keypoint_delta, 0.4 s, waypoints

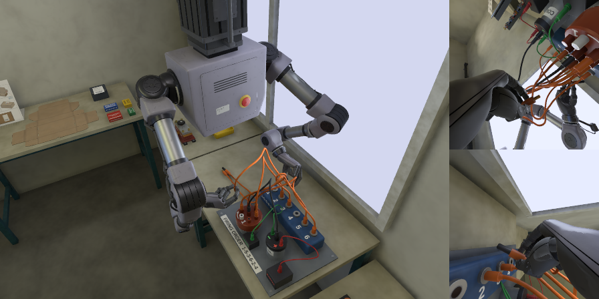R 239 1001 946, -11 75 -65, 95 -11 -29, 9, tips 15 32 124, 21 58 126, 5 55 125, -12 43 55, -28 40 51. L -21 897 840, 68 -21 70, -71 5 71, 8, tips 15 -45 123, 22 -68 125, 5 -67 125, -12 -43 56, -28 -40 50. Base. Camera 1983, -4 64 77, 100 6 0

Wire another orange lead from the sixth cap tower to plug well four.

R549551453483419441466421446t503525491i499486495m500488494r500499501l500500500 L534540460491521510481518524t503481492i499511497m500509497r500501501l500501501
